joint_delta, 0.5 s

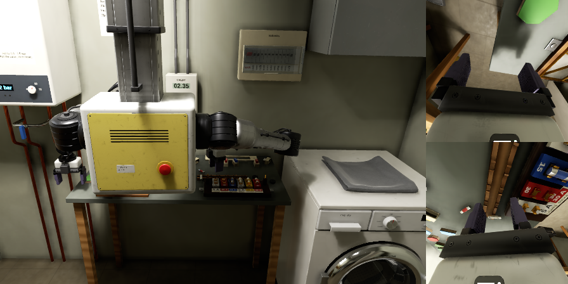R joints 56 56 -74 120 -112 89 -50, 417 -254 71, 0 0 -100, -93 -37 0, 49. L joints 100 -17 133 128 -71 -53 -114, 327 394 55, 0 0 -100, 0 -100 0, 94. Torso joints 409. Base. Camera -829 -147 698, 93 -7 -37, -6 -100 2

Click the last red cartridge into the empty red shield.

R548370475357502507289500 L500500500500500500499500 B500500500
